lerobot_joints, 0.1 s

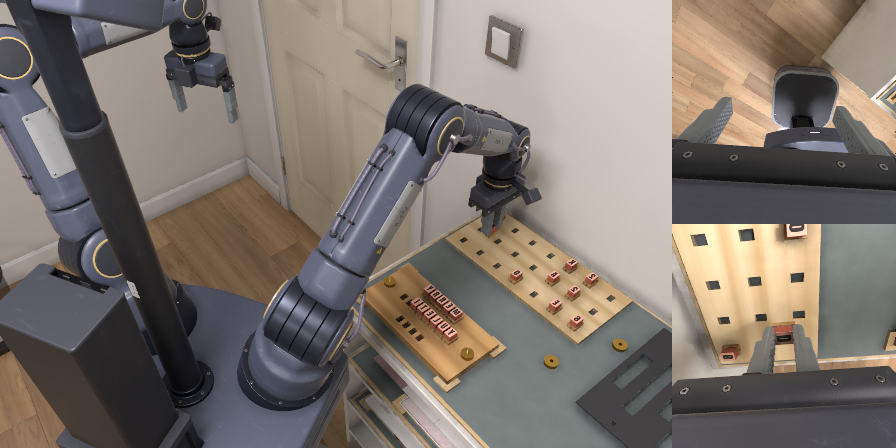R joints 3 43 -24 76 -3 56 101, 540 -382 87, 1 0 -100, -87 50 -1, 19. L joints -17 9 2 91 -19 87 21, 405 186 332, 0 0 -100, 0 -100 0, 110. Torso joints 504. Base. Camera -423 -508 984, 65 33 -68, 41 -91 -5
{"right_j1.pos": 3.1, "right_j2.pos": 42.9, "right_j3.pos": -24.2, "right_j4.pos": 75.9, "right_j5.pos": -2.9, "right_j6.pos": 56.2, "right_j7.pos": 101.2, "right_grip.pos": 17, "left_j1.pos": -17.4, "left_j2.pos": 9.4, "left_j3.pos": 1.8, "left_j4.pos": 90.8, "left_j5.pos": -19.2, "left_j6.pos": 86.9, "left_j7.pos": 21.5, "left_grip.pos": 100, "t1.pos": 503.6, "forward.pos": 0.0, "left.pos": 0.0, "turn_left.pos": 0.0}

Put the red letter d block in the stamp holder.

{"right_j1.pos": -1.2, "right_j2.pos": 36.3, "right_j3.pos": -26.1, "right_j4.pos": 89.3, "right_j5.pos": -4.8, "right_j6.pos": 50.4, "right_j7.pos": 103.4, "right_grip.pos": 0, "left_j1.pos": -17.4, "left_j2.pos": 9.4, "left_j3.pos": 1.8, "left_j4.pos": 90.8, "left_j5.pos": -19.2, "left_j6.pos": 86.8, "left_j7.pos": 21.4, "left_grip.pos": 100, "t1.pos": 503.4, "forward.pos": 0.0, "left.pos": 0.0, "turn_left.pos": 0.0}
